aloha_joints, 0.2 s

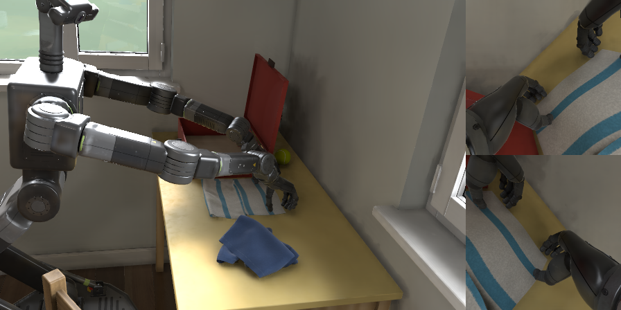R joints 82 13 -95 43 75 -37 18, 712 -89 21, 4 1 -100, 94 35 4, 41, tips 15 19 124, 21 75 125, 4 75 125, -13 76 122, -28 77 110. L joints 78 11 -86 44 56 -45 36, 713 83 21, 3 -1 -100, -99 15 -3, 41, tips 14 -19 124, 21 -75 125, 4 -75 125, -13 -76 122, -28 -77 110. Torso joints 247. Base. Camera 225 -1330 818, 22 88 -43, 97 -21 8
[1.368, 0.190, -1.499, 0.775, 0.974, -0.792, 0.635, 0.43, 0.014, -0.019, 0.124, 0.021, -0.075, 0.125, 0.004, -0.075, 0.125, -0.013, -0.076, 0.122, -0.028, -0.077, 0.110, 1.425, 0.226, -1.652, 0.759, 1.302, -0.653, 0.319, 0.43, 0.015, 0.019, 0.124, 0.021, 0.075, 0.125, 0.004, 0.075, 0.125, -0.013, 0.076, 0.122, -0.028, 0.077, 0.110, 0.247, 0.000, 0.000, 0.000]

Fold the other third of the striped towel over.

[1.364, 0.185, -1.498, 0.765, 0.973, -0.785, 0.631, 0.43, 0.015, -0.019, 0.124, 0.021, -0.074, 0.125, 0.004, -0.075, 0.125, -0.013, -0.075, 0.122, -0.028, -0.078, 0.109, 1.419, 0.224, -1.652, 0.753, 1.301, -0.647, 0.316, 0.43, 0.015, 0.019, 0.124, 0.021, 0.075, 0.125, 0.004, 0.075, 0.125, -0.013, 0.075, 0.122, -0.028, 0.077, 0.110, 0.247, 0.000, 0.000, 0.000]
